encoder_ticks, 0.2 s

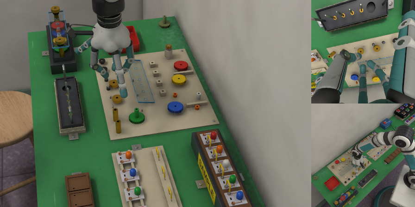R joints -2 24 116 0 40 -2, 530 15 99, -1 0 -100, 100 7 -1, 22, tips 0 -19 146, 112 -36 130, 11 15 147, -12 15 147, -113 -37 129. Torso joints 668. Base. Camera 64 -922 904, 41 63 -66, 85 -53 1
2029,2324,3365,2049,2505,2022,22,0,-19,146,112,-36,130,11,15,147,-12,15,147,-113,-37,129,668,0,0,2048

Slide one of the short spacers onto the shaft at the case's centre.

2065,2389,3270,2050,2531,2007,22,0,-20,146,112,-36,130,11,16,146,-11,16,147,-112,-36,130,668,0,0,2048
